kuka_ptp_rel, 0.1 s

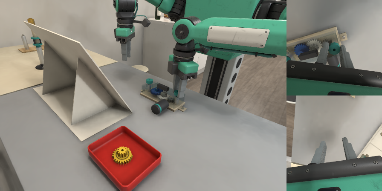R joints 123 38 -125 115 -71 68 121, 515 -179 123, 0 0 -100, 82 57 0, 40. L joints 89 36 -92 113 -92 88 -126, 507 110 63, -1 0 -100, 40 92 0, 27. Torso joints 555. Base. Camera 960 406 354, -59 -62 -51, -74 68 3

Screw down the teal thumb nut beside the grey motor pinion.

L: PTP_REL {A1 -0.11, A2 0.22, A3 0.13, A4 0.08, A5 0.22, A6 -0.13, A7 0.07}
L: GRIP(39.6)
